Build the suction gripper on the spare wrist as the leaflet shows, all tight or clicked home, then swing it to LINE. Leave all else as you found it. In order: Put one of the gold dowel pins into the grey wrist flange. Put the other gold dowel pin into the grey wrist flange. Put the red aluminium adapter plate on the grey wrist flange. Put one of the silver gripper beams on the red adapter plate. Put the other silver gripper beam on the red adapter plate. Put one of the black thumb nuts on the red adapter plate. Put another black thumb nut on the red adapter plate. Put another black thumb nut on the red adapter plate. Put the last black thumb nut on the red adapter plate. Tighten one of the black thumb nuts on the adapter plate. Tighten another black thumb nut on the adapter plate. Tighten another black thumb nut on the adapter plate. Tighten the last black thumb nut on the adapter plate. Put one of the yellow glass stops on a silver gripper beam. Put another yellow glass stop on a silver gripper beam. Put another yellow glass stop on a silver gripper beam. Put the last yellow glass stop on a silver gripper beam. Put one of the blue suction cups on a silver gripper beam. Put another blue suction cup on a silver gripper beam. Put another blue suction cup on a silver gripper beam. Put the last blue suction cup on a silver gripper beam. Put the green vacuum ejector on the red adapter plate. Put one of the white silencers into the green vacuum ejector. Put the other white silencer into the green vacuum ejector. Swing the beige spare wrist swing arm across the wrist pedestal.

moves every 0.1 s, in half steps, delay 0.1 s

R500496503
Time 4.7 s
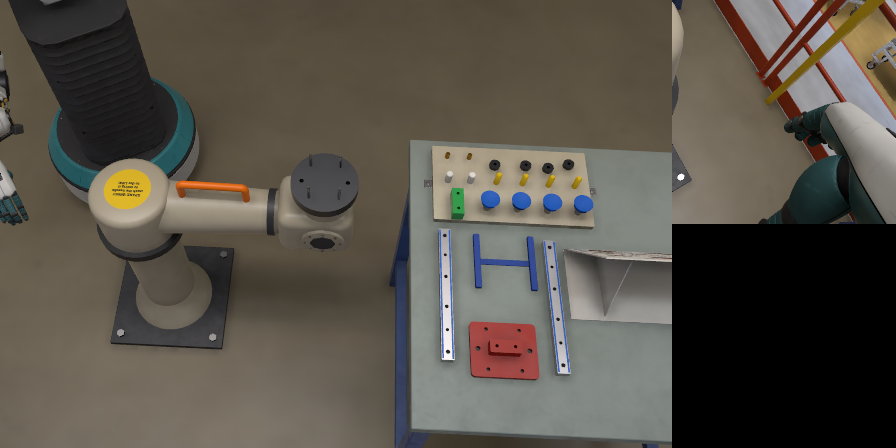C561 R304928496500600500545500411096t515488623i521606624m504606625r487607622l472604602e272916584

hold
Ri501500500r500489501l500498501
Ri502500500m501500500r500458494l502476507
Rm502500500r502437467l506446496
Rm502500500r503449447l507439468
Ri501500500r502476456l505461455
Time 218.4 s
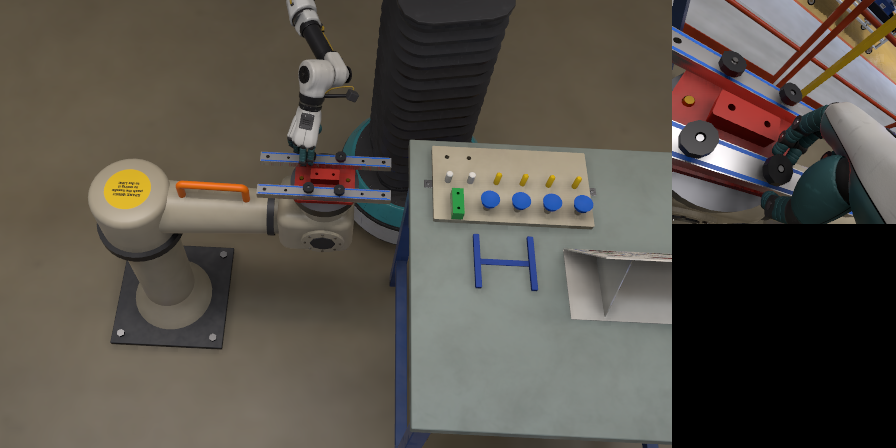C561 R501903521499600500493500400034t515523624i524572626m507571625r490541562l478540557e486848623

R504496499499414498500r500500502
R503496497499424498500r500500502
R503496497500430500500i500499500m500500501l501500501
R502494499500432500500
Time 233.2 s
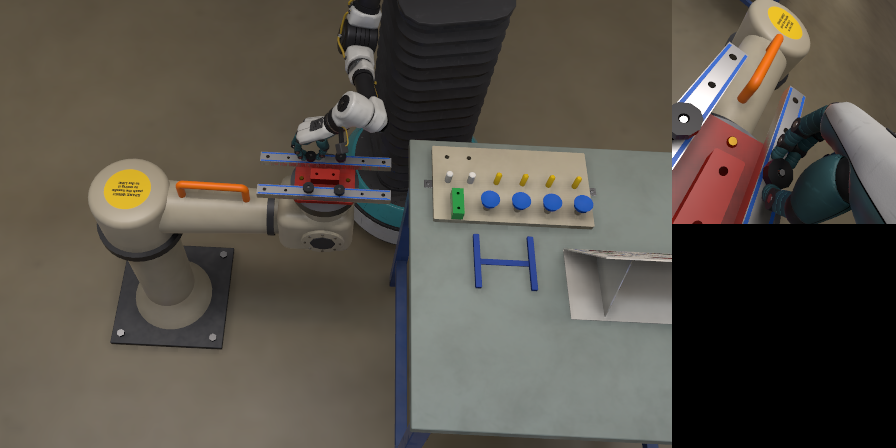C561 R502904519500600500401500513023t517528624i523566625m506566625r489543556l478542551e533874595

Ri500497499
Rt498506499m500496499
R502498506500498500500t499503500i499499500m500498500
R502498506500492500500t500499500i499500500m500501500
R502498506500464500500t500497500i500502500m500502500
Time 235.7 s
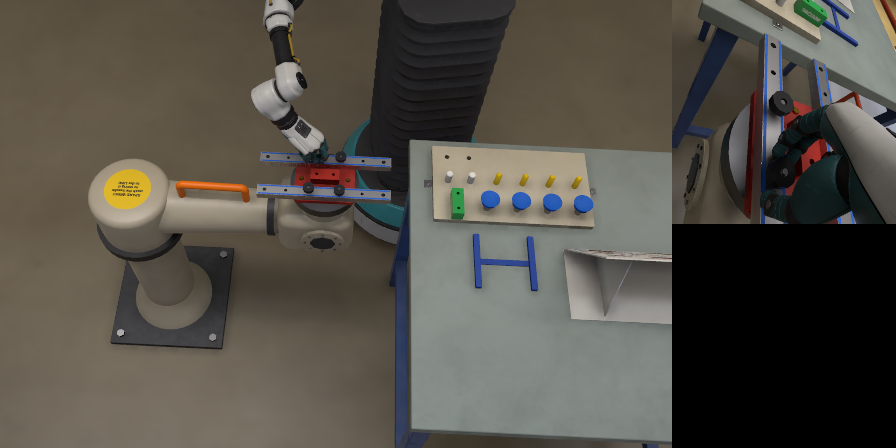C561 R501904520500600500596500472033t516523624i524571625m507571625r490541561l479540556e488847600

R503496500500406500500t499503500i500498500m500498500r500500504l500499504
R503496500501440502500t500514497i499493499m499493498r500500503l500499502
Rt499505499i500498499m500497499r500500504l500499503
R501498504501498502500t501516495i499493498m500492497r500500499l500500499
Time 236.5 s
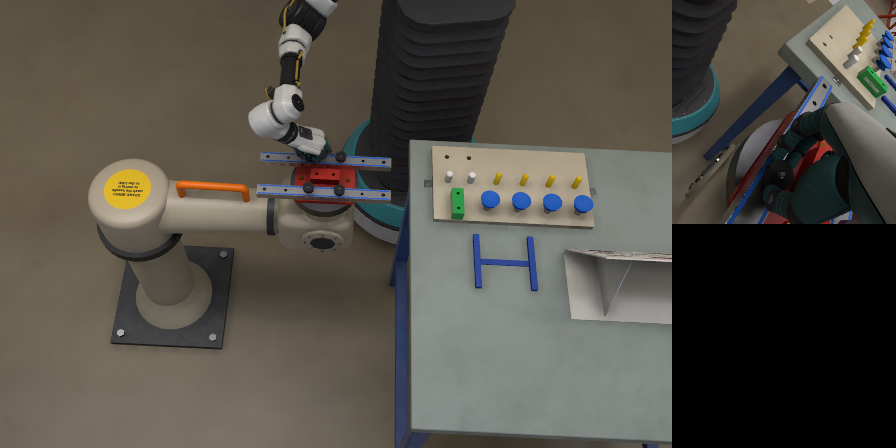C561 R501904520499600500600501497021t515529624i523565624m506566624r491540562l479540556e490848598

R501498504500602500500t502517495i499493499m500491498l500500498
R503498503500590500500t502514496m500492498r499500497l500500498
R503498503498578501500t503511497i499495499m500493498l500501498
R503498503498572501500t503508498i500496499m500495498r500501498l500501498
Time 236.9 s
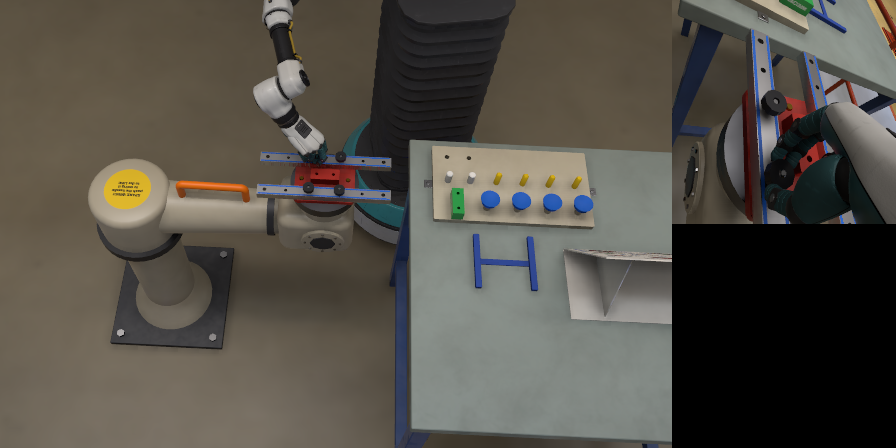C561 R501904520500600501577501437022t514529624i523565625m506567625r490540559l479540553e479836612

R503498503498570501500t502506499i500497499m500496499r500501498l500501498
R503498503499568498500t501504499i500498499m500497499
R503498503499568498500t501503499m500496499r500502499
R503498503498574501500i499497499
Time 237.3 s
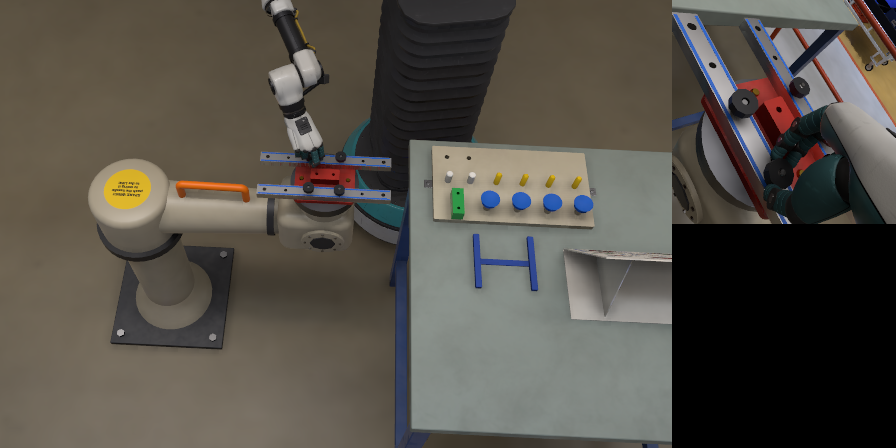C561 R501903520500600500540500408023t515529624i524567625m506568625r490541557l478541551e478835619

R504498502498584501500t502505499i499496499m500494498
R504498502498592501500t502508498i499493498m500493497
R503498503498602501500t502511497i499492498m500492497
R503498503500610500500l500501500
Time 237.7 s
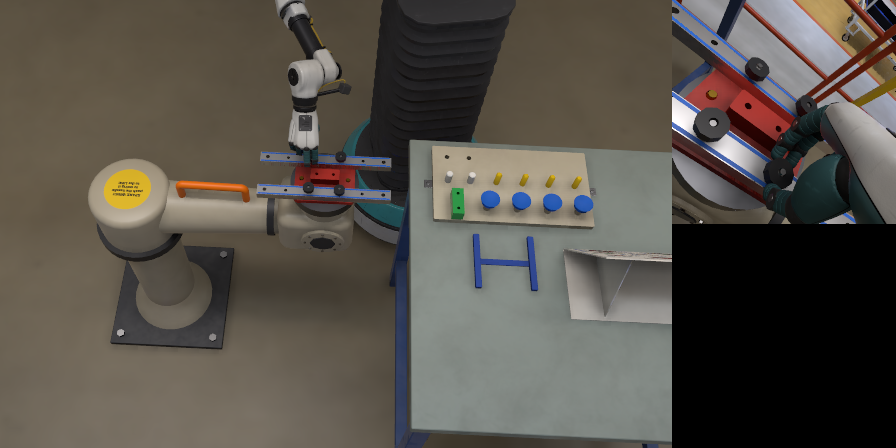C561 R501904520500600500484500401022t517530624i524567625m506567625r490543556l478541551e492855624

R503498503500614500500t500510497
R503498503501614502500i498492498
R503498503501616502500
R503498503501616502500
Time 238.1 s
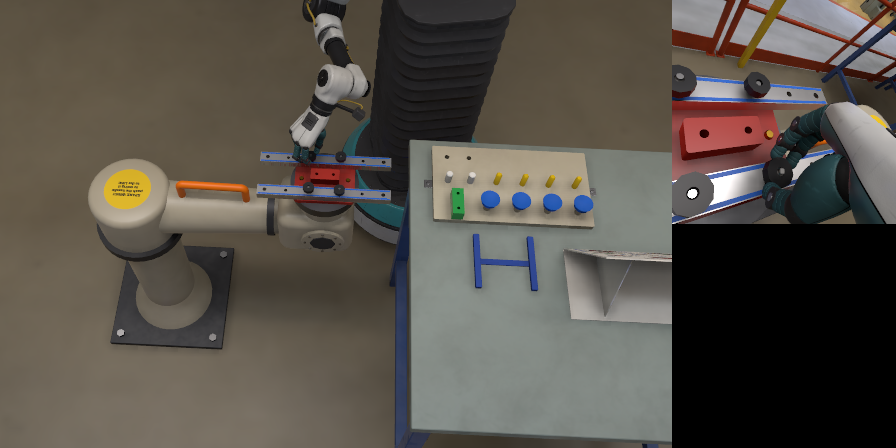C561 R502904520501600499420501440022t517530624i524567625m506566624r490543556l478542551e520874612

R503498503503616503500
R503498503503600503500
R501496504501562502500
R501496504500526503500
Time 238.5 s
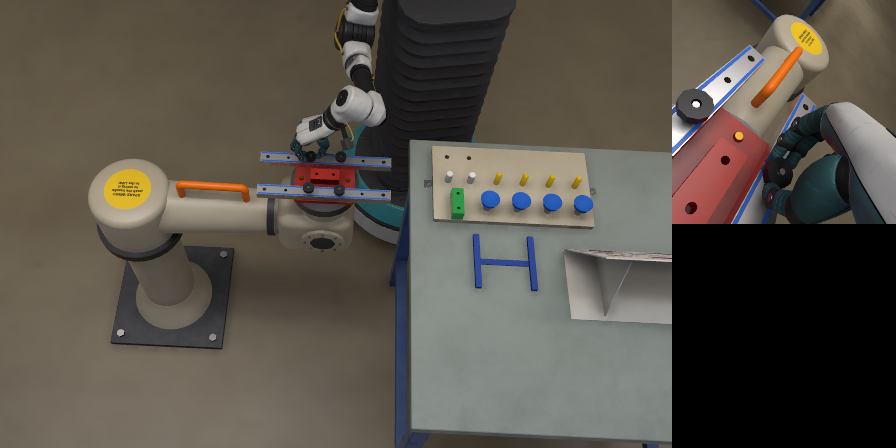C561 R502904519501600500400501507022t517529624i524566625m506566624r490543556l478542551e532874596

hold
hold
R502498506500496500500t499510498m500495499
R502498506500486500500t500504499i499497499m500498499
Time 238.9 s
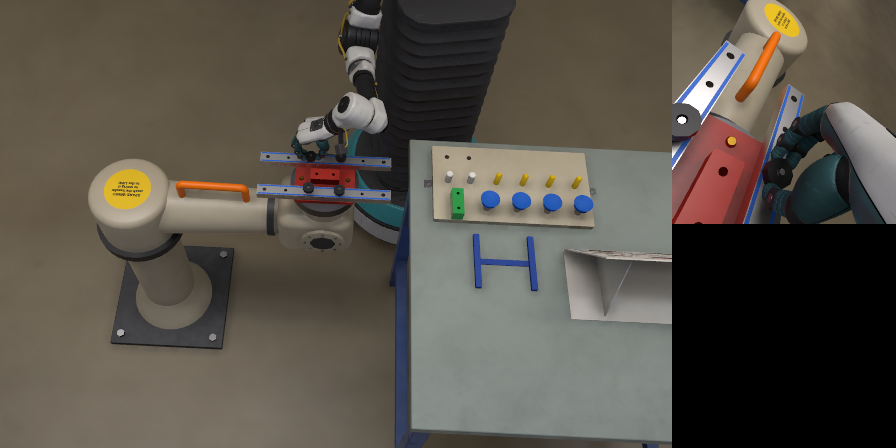C561 R502904519500600500401500513022t517529624i524566625m506566624r490543556l478542551e533874595

R501498504500452500500t500499500i500501500m500501500
R500498506498416501500t500497500i500502500m500502500
R500498506498394501500t499497500i500502500m500503500
R501496504498388501500m500502500
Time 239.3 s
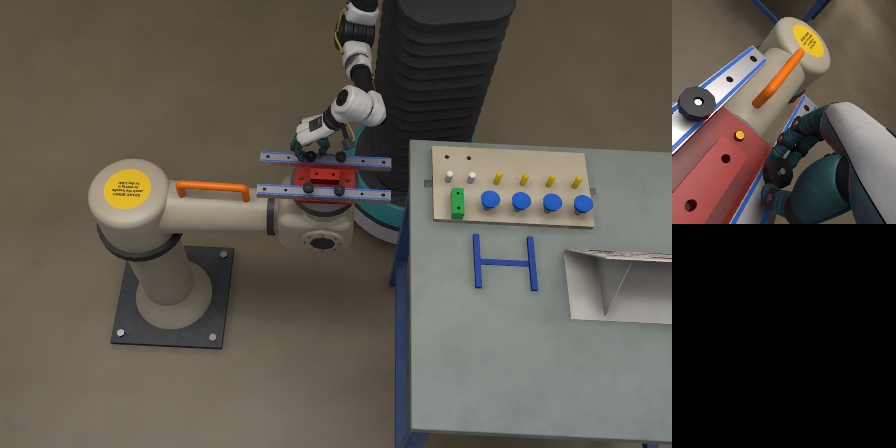C561 R502904520500600500403500474026t518527624i524569625m506568625r490543556l478542551e525875607

R501494502498386501500m500501500
R501494502497388500500
R503496500499388498500
R503496500499390498500
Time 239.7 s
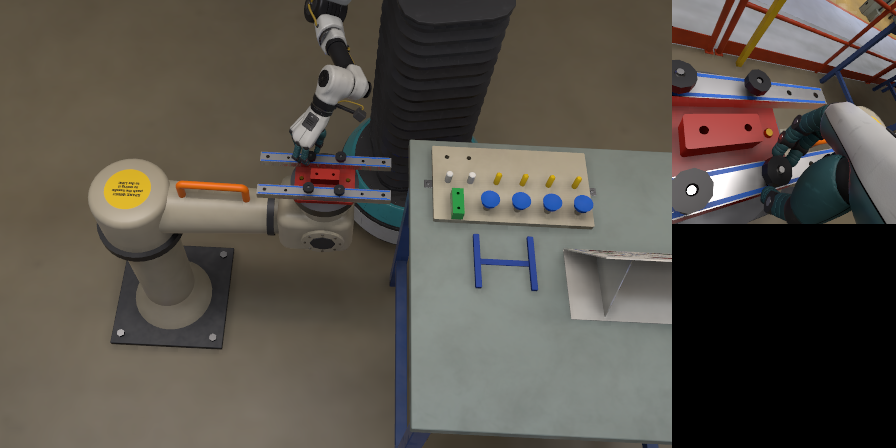C561 R501904521499600500449500414029t517526624i524570625m506569625r490543556l478542551e500862622

R504494499499396498500
R506494500499402498500
R504494499499414498500
R502496499499422498500i500498500
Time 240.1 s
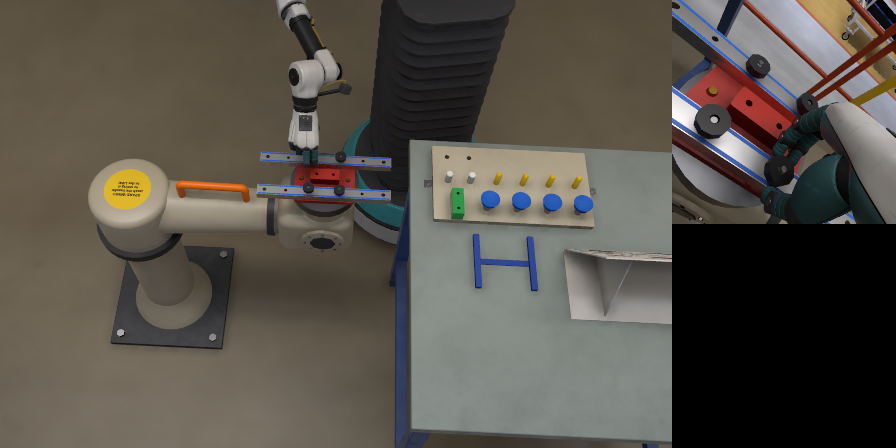C561 R501904521499600501516501401029t517526624i524571625m506570625r490543556l478542551e480839621

R502496499499430498500
R502496499499432498500i500499500m500498499
R501496502500430500500
R503496500500428500500
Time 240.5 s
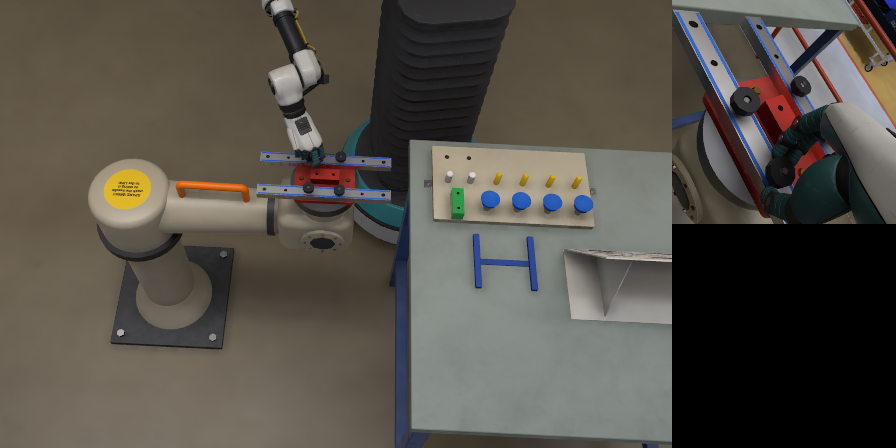C561 R501904520499600500560500420028t517526624i524569625m505569624r490543556l478542551e478834614

R504496502502424499500
R503496500502414499500
R503496500500406500500m501499500
R506496500500396500500
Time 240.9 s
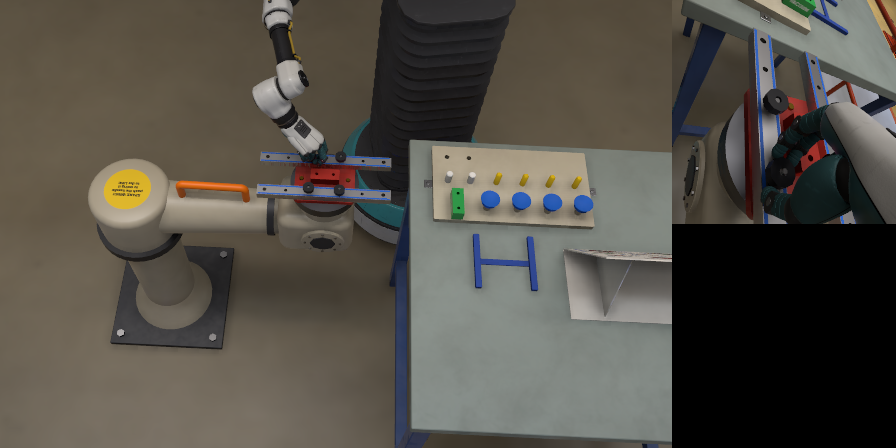C561 R501904520500600500593500463028t517526624i524569625m505569624r490543556l478542551e486845602

R504496502501394502500t498502500i500496500m501497501r500497510l501497509
R504496502501418502500m500502501
R501496502501454502500t498503501
R500498503501486502500t499498500i500496500l500500502
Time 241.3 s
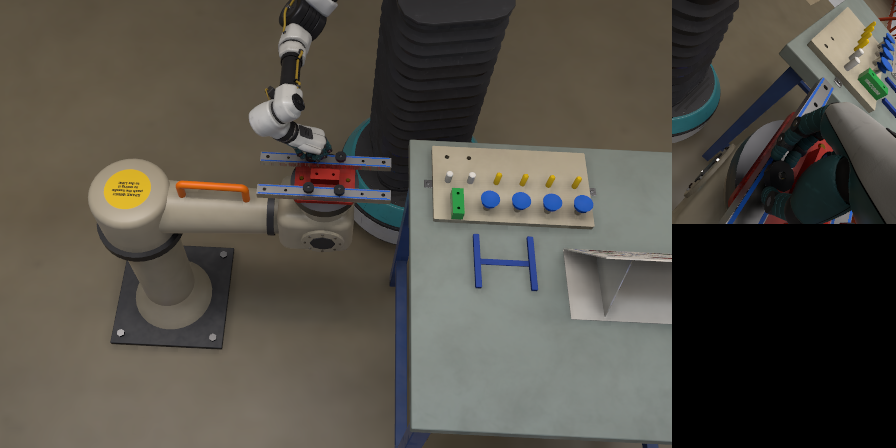C561 R501904520501600499597499523026t516526624i524566625m506569625r490540565l479539559e499851587

R500498503501508502500t499504499i500499500m500497499
R500498503500548503500t500518495i499493498m500490497r500501498l500500498
R500498503500584503500t502531489i498488496m500485495r500500497l501500497
R501496504500600500500t503533487i497485495m499486495
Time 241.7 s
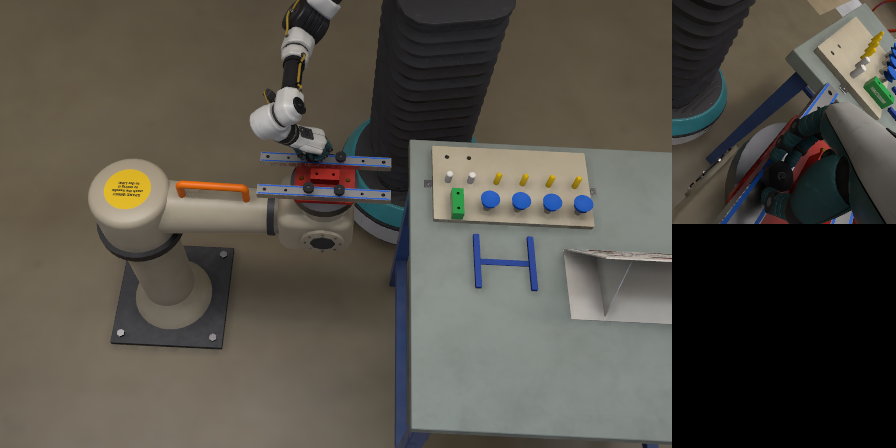C561 R501904520500600500600500507022t515528624i524564625m506566624r490540565l479539559e493849594

R501496504500604500500t504532487i497483494m499484494r500500497l501501497
R501496502500596500500r500500497
R501496502498586501500l500500498
R501496502498578501500t505529488r500500497l500500498
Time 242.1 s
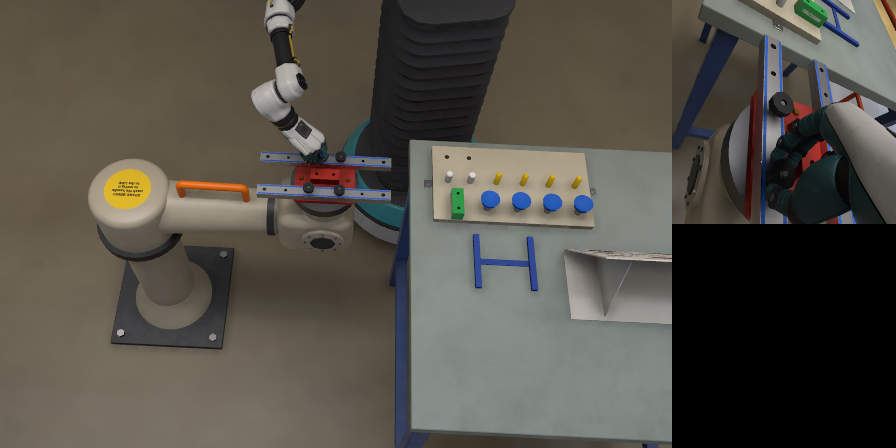C561 R501904520500600501583501444020t514530624i523564625m506567624r490540561l479540555e480838611

R501498502498572501500
R501498502497570500500t505527489i498484494m500484494r500500497l500501498
R501496502497566500500m500485494r500501497l500501498
R503496503500570500500t504526490i498484495
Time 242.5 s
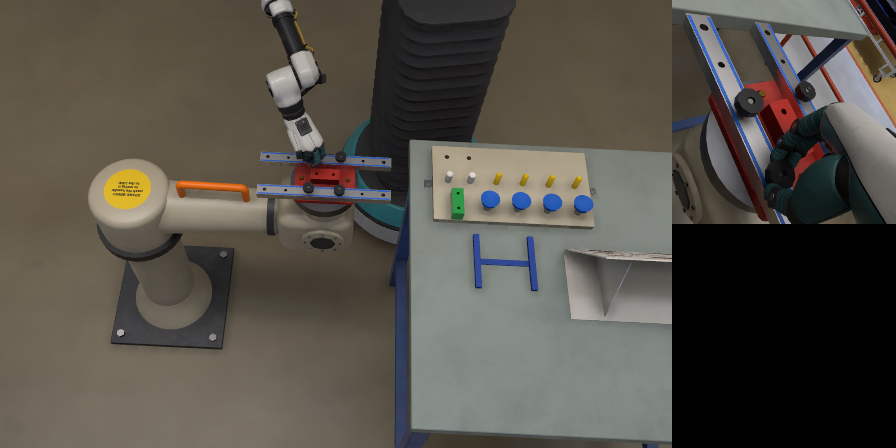C561 R501904520500600500547500411020t516530624i524564625m506567625r491540558l479540553e477835618

R503496503500578500500i497485495r499501499l500501498
R503496503498584501500t503525491m499485494r499501499
R501498504500592503500
R501498504500602503500
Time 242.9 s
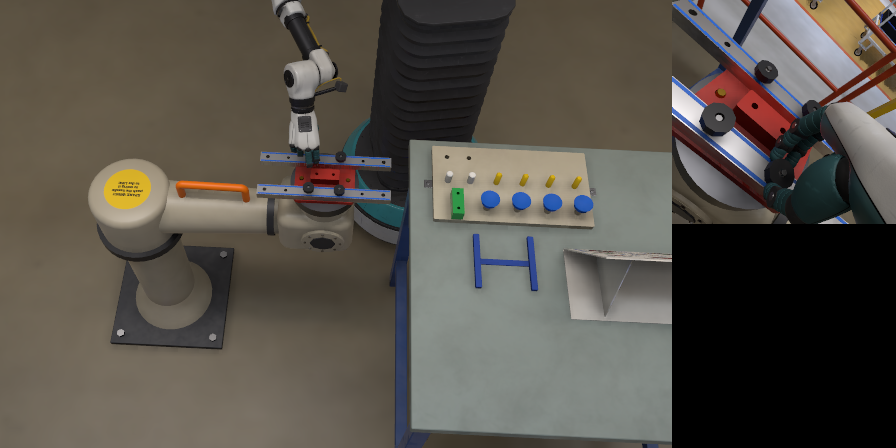C561 R502904520501600499495500400021t516530624i524565625m506567625r490541556l478541551e488851624

R500496503501610502500t503524491m500486494r500502499
R501496504501614502500
R501498504501614502500t503523492
R501498504501614502500
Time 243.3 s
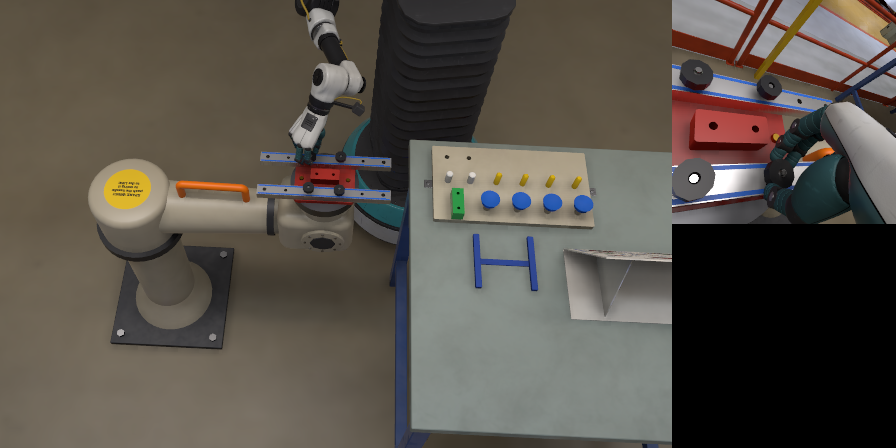C561 R502904520501600499430500429021t515530624i524564625m507567625r490543556l478541551e515872615

R500498506503614503500
R499496508504610502500t509523492i497487496
R501496510503588503500
R501496510501558502500t513522492i497489496
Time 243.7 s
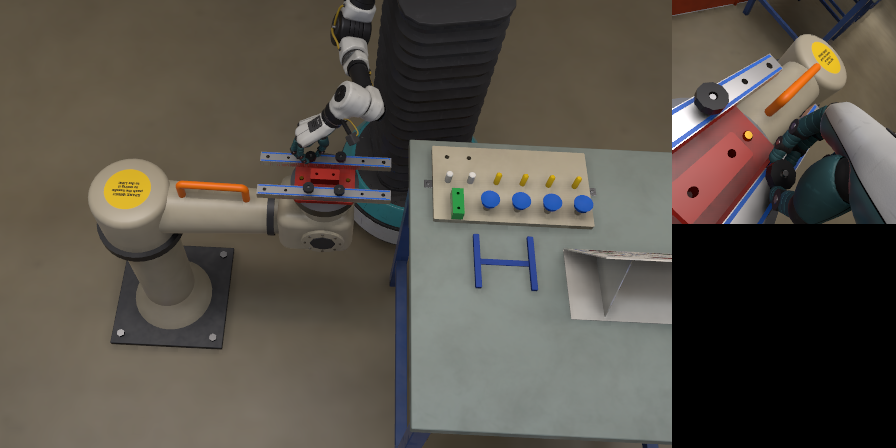C561 R502904519501600499400501495020t509530623i525563625m507567625r490543556l478541551e531875598

R502496511501528502500t515522493
Rt516521493m498486495
Rt517521493
Rt517521493
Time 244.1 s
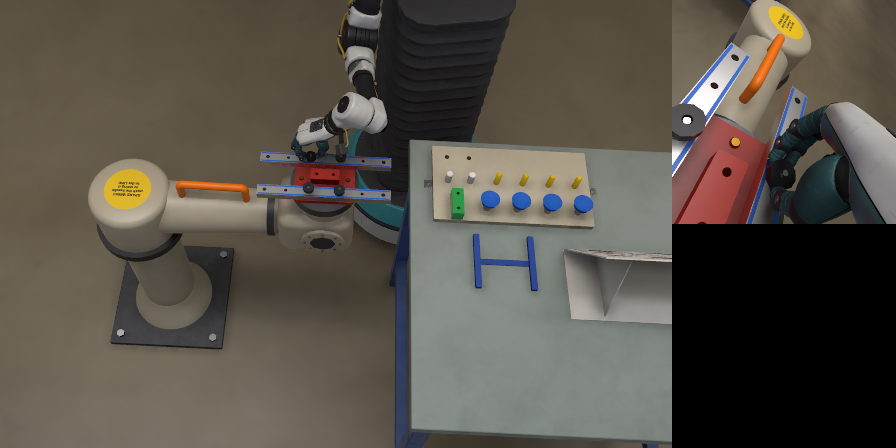C561 R502904519500600499401500511020t510530623i525563625m506567625r490543556l478541551e533874595

hold
Rt510513497i498493498m500492497
R501496510503502500500t501502500i499498500m500499500
R502496509503500500500t499498500i500501500m500502500
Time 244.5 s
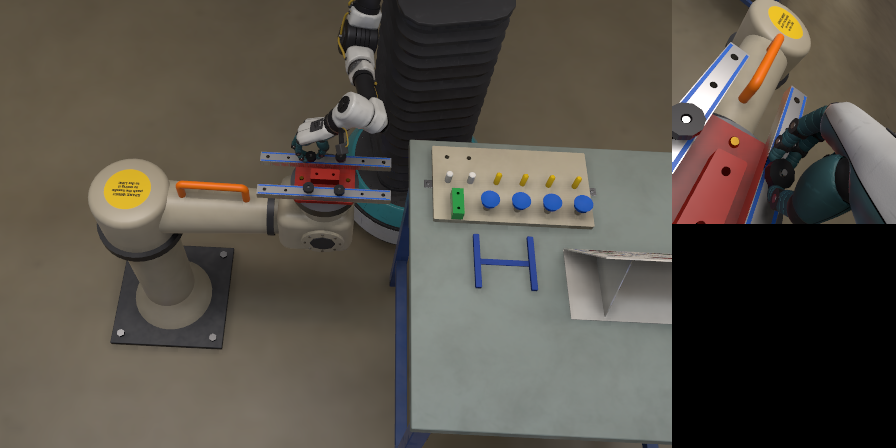C561 R502904519500600499401500511021t512529624i526564625m506567625r490543556l478541551e533874595

R502496509501498502500t499496500i499503500m500504500
Rt500492500i500507500m500507500r500499501l500499501
R501496504500498500500t502493500i499506499r500499502l501497503
R501488502500496500500t503496500i498506499m501501500r500498506l500499504
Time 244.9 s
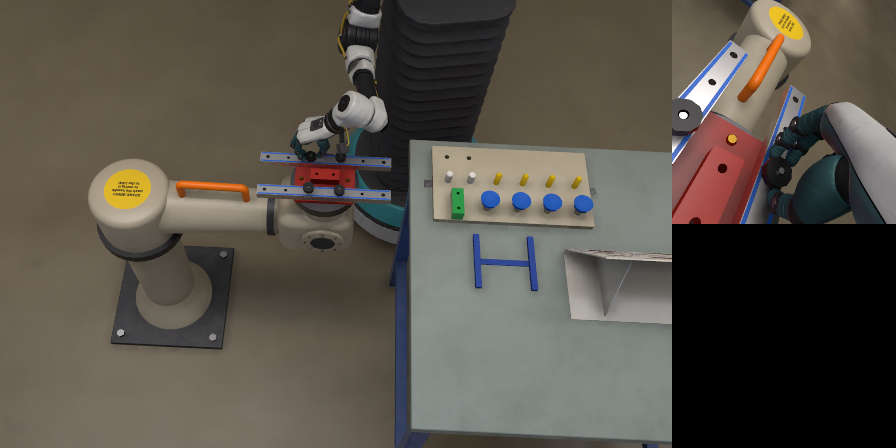C561 R502904520500600500400500509032t511524624i526570626m506573625r490543556l478541551e533875596

R500468500t503499500i498502500r500499504l500499503
R503456500500486500500t502500500r500499507l500501504
R510460499500454500500t502500500r500499505l501499504
R515474502500424500500i500499500l501500504
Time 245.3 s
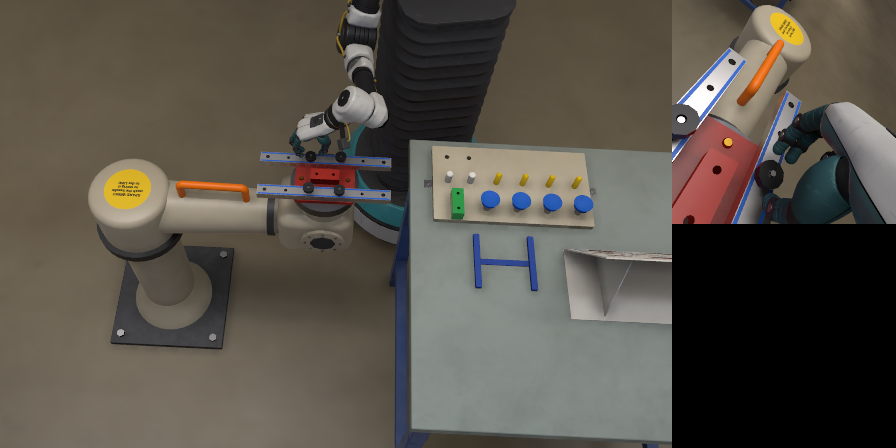C561 R502898520500600500400500501036t514521624i524573625m507572625r490541563l478540556e530874598

R520484504498408501500r500500502
R521490503498404501500r500500501
R521494500500404500500l500500501
R520494498500404500500
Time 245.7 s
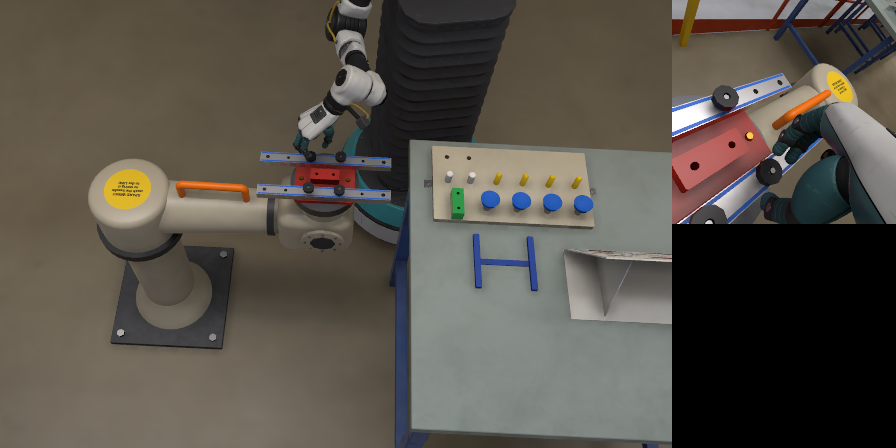C561 R505896520499600500418500443036t515521624i524572625m507572625r490540566l479539559e519873612

R521494497500402500500
R523496499499404498500
R523496499500404497500
R521498500500404497500
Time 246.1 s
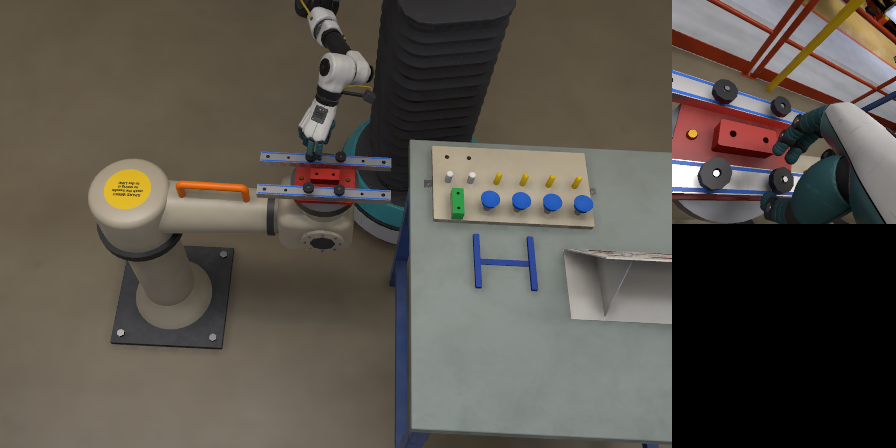C561 R509895520499600500471500404036t515521624i524572625m507572625r490540566l479539560e495859621

R521496500500404497500
R521496497499406498500
R519496497499414498500
R517498495502420499500
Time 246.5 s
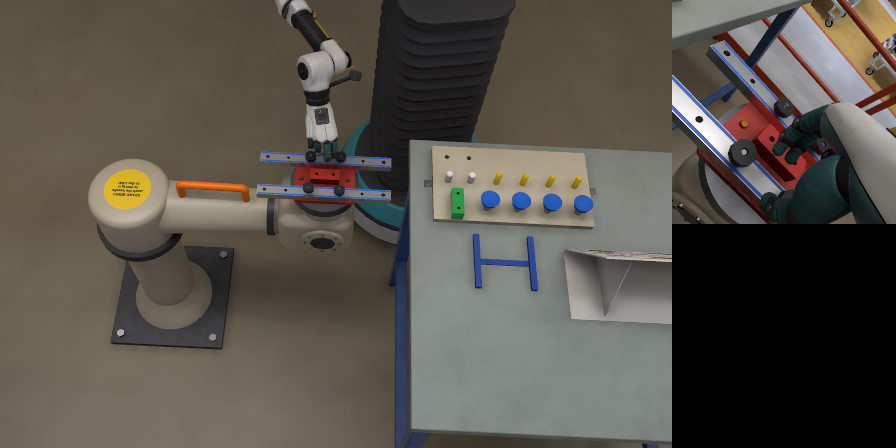C561 R513895520499600500535500406036t515521624i524572625m507572625r490540566l479539560e480839618

R514498495502422499500
R516496497502420499500
R517496498499418498500
R520496498499412498500
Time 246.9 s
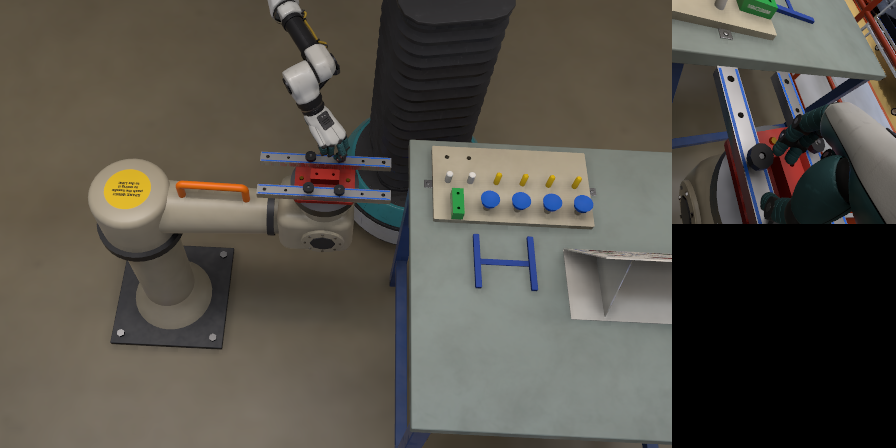C561 R516895520499600500579501438036t515521624i524572625m507572625r490540566l479539560e482842610

R521498497500406500500
R521500497500402500500
R520510498503410500500
R516526500501426502500
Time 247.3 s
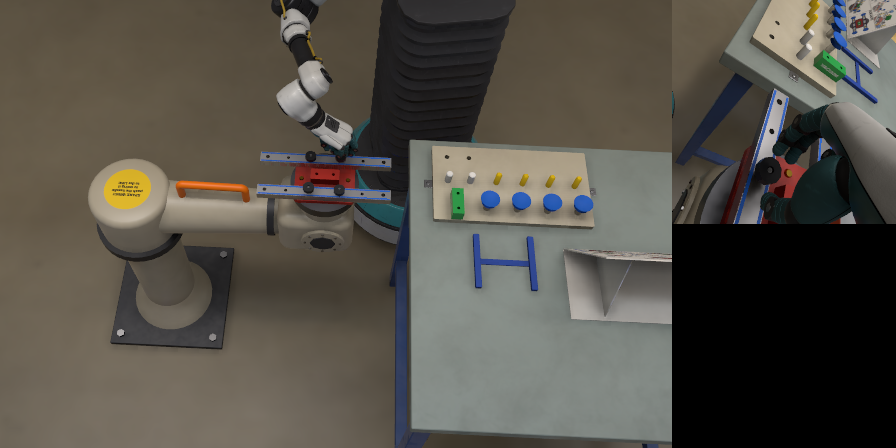C561 R519896519500600499600500498036t515521624i524572625m507572625r490540566l479539560e498854594

R511534501501448502500t500504500i500495500m500495500
R507528502501472502500
R503516503i500495500m500495500
Rt500503500i500497500m500497500
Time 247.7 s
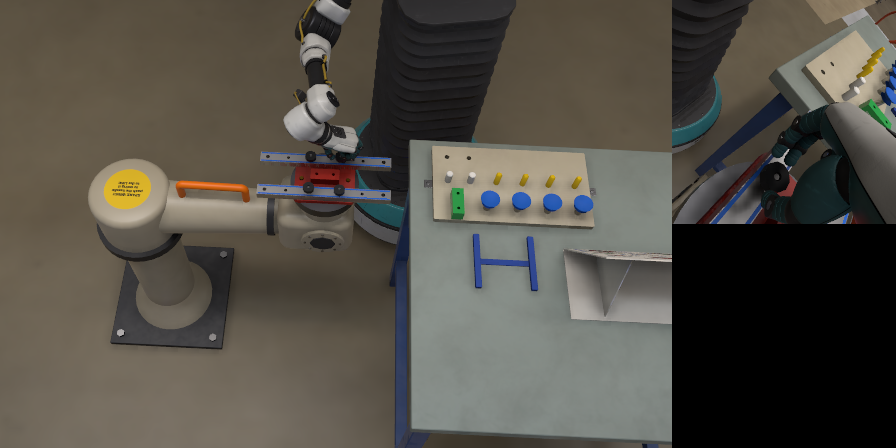C561 R521902519501600500596500529029t515524624i524568625m507568625r490540566l479539560e507859587

Rt500505499i499497499m500498499l500500499
Rt501515496i499493498m499493497r500500497l500500497
Rt502522493i498489497m499489496
Rt502520494i499491498r500500497l501501497
